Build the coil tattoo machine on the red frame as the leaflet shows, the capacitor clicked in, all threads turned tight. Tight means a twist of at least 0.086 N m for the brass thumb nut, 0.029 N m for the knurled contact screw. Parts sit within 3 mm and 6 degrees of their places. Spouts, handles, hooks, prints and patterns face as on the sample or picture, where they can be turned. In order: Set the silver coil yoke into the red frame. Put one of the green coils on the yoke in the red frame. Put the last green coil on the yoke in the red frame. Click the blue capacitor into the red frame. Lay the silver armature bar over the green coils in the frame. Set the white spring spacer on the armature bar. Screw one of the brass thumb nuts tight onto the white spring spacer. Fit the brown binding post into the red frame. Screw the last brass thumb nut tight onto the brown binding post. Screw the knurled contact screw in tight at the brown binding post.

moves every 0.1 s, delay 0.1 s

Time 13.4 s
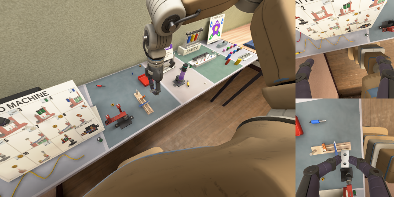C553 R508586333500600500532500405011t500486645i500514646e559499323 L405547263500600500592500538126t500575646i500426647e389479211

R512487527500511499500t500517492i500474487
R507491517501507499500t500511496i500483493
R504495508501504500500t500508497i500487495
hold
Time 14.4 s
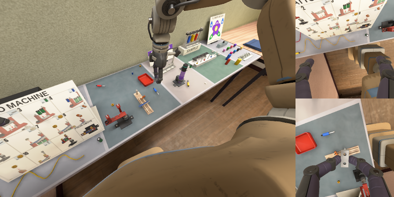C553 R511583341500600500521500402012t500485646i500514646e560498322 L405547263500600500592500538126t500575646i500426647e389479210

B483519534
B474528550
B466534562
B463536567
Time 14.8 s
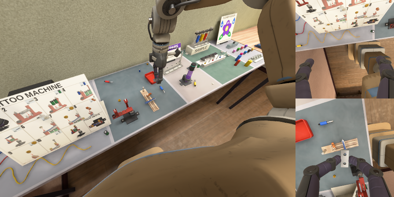C554 R511583340500600500521500402012t500485646i500514646e557498320 L405546262500600499592500538126t500575646i500426647e387479203

B463537569
B467534563
B472529554
B480520538
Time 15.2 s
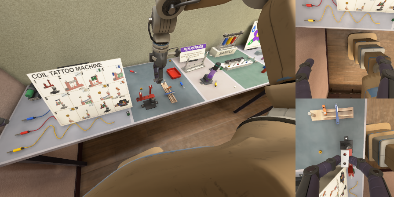C553 R511582341500600500521500402012t500485646i500514646e559498322 L406547263500600500592500538126t500575646i500426647e389479208

B490511520
hold
hold
hold
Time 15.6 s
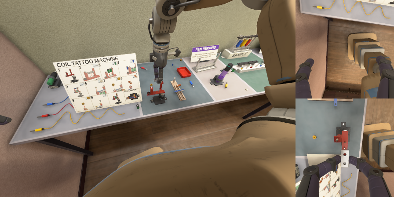C553 R512583342500600500521500402012t500485646i500514646e561499323 L406547264500600500592500538126t500575646i500426647e390478212

hold
hold
R501498498
hold
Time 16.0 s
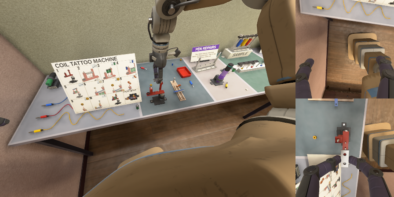C553 R511582341500600500521500402012t500485646i500514646e561498323 L405547263500600500592500538126t500575646i500426647e389479211

hold
hold
hold
R502492498
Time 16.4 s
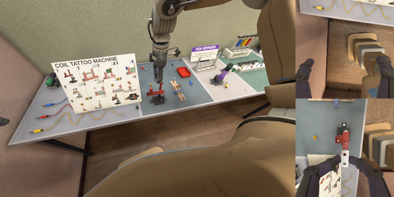C553 R511583341500600500521500402012t500485646i500514646e561498322 L405547263500600500592500538126t500575646i500426647e389479211

R502489497e500492495
R502506497e499500500
R502529497
R502542498
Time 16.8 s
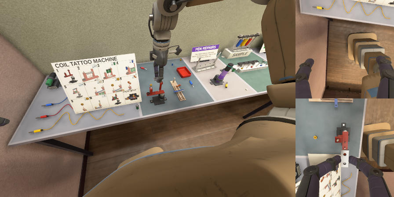C553 R512584341500600500521500402012t500485646i500514646e561499323 L405547263500600500592500538126t500575646i500426647e389479211

R502541499t500510496i500485494
R501531499t500512495i500482492
R501522499t500514493i500479490
R501510499t500516492i500476488
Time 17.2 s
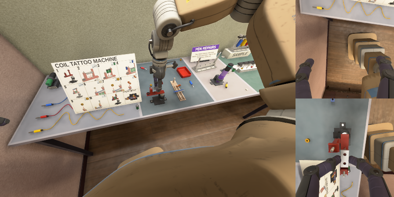C553 R512599340500600500521500402011t500486646i500514646e560507327 L405547263500600500592500538126t500575646i500426647e389479210

Rt500510496i500484493
R501499499t500508497i500486494
hold
hold
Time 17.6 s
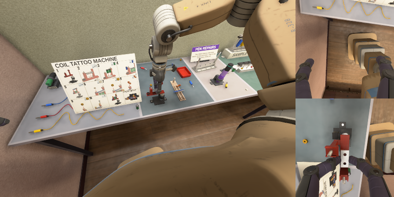C553 R512601341500600500521500402012t500485646i500514646e560508327 L405547263500600500592500538126t500575646i500426647e389479211

R501500499
R501502499
R501503500
R501503500
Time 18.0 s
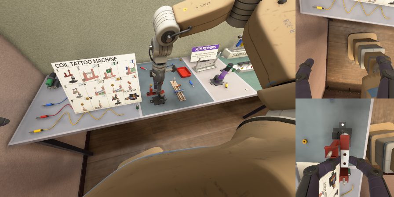C553 R512602341500600500521500402012t500485646i500514646e560509327 L405547263500600500592500538126t500575646i500426647e389479211

R501503499
R500502499
R500502499
R501502499
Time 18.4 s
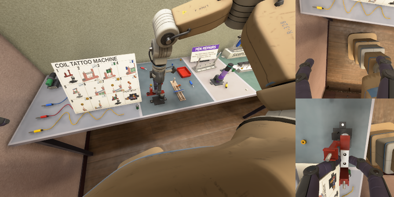C553 R512604341500600500521500402012t500485646i500514646e559510328 L405547263500600500592500538126t500575646i500426647e389479211

R501502499
R501502499
R501502499
R501502499
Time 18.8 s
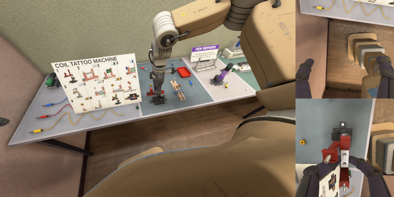C553 R512605341500600500521500402012t500485646i500514646e559511328 L405547263500600500592500538126t500575646i500426647e389479211

R501501499
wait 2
Rt500505498i500493497
Rt500501500i500500501
Rt500498500i500502500
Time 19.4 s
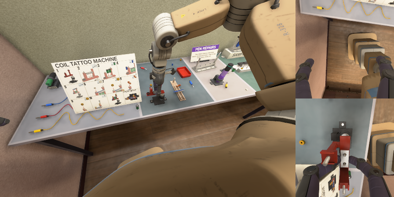C553 R512605341500600500521500402012t500485646i500514646e559511328 L405547263500600500592500538126t500575646i500426647e389479211

Rt500496500i500504500
Rt500495500i500504499
Rt500497500
Ri500503500
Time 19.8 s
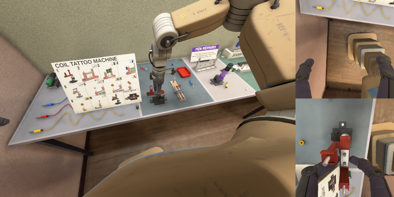C553 R512606341500600500521500402021t500480646i500518646e559511328 L405547263500600500592500538126t500575646i500426647e389479211

Rt500499500
hold
hold
R501490499t500498500i500502500
R501480499
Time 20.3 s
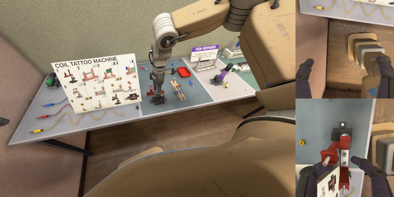C553 R512604341500600500521500402025t500479646i500521646e559510328 L405547263500600500592500538126t500575646i500426647e389479211

R500467499500499500500
R499457498500496500500
R491456495500485500500e492472486
R481460491500473500500
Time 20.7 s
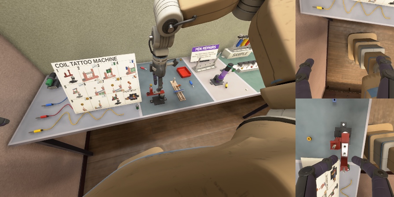C553 R510589340499600500529500404028t500477646i500522646e560501324 L405547263500600500592500538126t500575646i500426647e389479211

R467475485500467500500
R457489480500467500500
R452501478500467499500
R455507479500467500500
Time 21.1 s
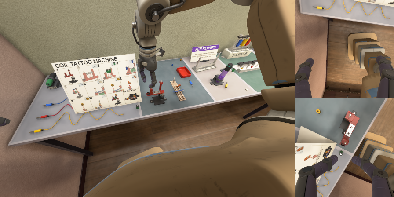C553 R494583333500600500569500428028t500477646i500522646e545496318 L405547263500600500592500538126t500575646i500426647e389479211

R466521484500466500500
R479534490500469501500
R492541495500481501500
R499543498
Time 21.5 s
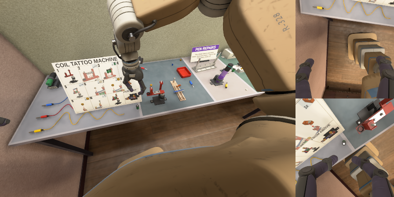C553 R484596329501600500592499461028t500477646i500522646e534503318 L406547263500600500592500538126t500575646i500426647e389479211

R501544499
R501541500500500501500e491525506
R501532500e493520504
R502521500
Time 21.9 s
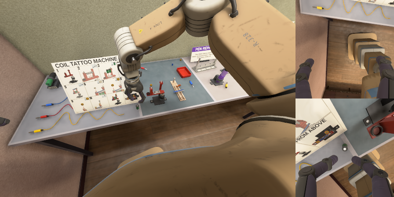C553 R484612329500600499593500462028t500477646i500522646e531513320 L406547263500600500592500538126t500575646i500426647e389479211

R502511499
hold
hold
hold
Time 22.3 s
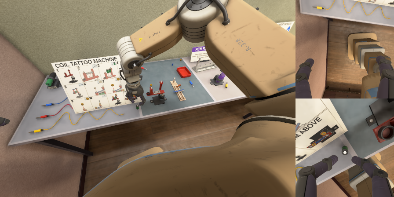C553 R484616329500600500592500462028t500477646i500522646e530515321 L406547263500600500592500538126t500575646i500426647e389479211

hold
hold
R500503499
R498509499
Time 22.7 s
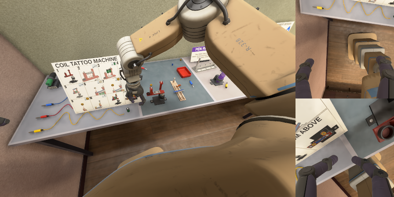C553 R483616329500600500592500462028t500477646i500522646e530515321 L406547263500600500592500538126t500575646i500426647e389479211

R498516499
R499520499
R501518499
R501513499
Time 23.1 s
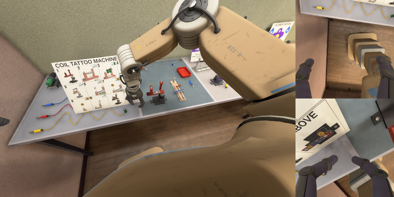C553 R483623329500600500592500462028t500477646i500522646e528521321 L406547263500600500592500538126t500575646i500426647e389479211

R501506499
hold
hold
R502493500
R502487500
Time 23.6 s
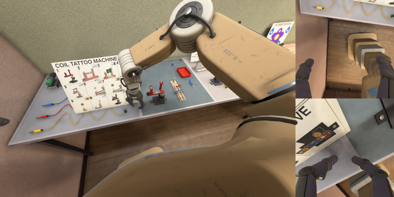C553 R482625329500600500592500462028t500477646i500522646e528522321 L406547263500600500592500538126t500575646i500426647e389479211

R502481499
R501478499
R501480499
R501485499
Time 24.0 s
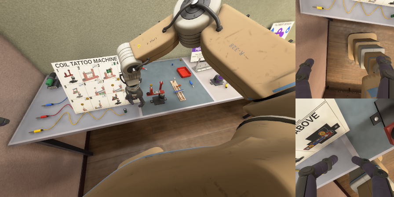C553 R482618329500600500592500462028t500477646i500522646e529516321 L406547263500600500592500538126t500575646i500426647e389479211

R502492500
hold
hold
R501499499
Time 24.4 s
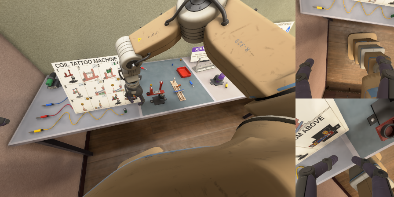C553 R483615329500600500592500462028t500477646i500522646e530515321 L406547263500600500592500538126t500575646i500426647e389479211

B500501500
B501510500
B501525500
B502538500
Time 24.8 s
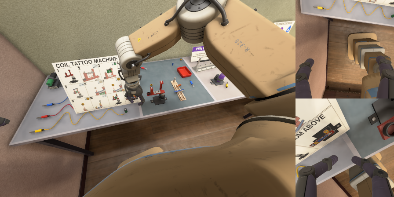C554 R482615328499600500592501462028t500477646i500522646e528515320 L405546263500600499592501538126t500575646i500426647e387479210

B502542500
B502533500
B501518500
hold
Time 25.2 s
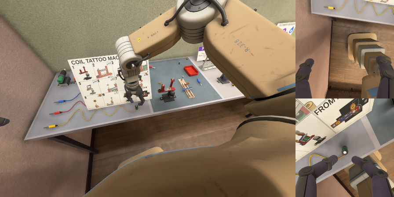C553 R484615329500600500592500462028t500477646i500522646e532515322 L406547263501600500592499538126t500575646i500426647e392479212

hold
hold
hold
hold
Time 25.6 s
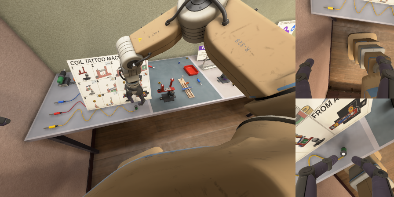C553 R482615329500600500592500462028t500477646i500522646e529515320 L405546263500600500592500538126t500575646i500426647e389479210

hold
hold
hold
hold
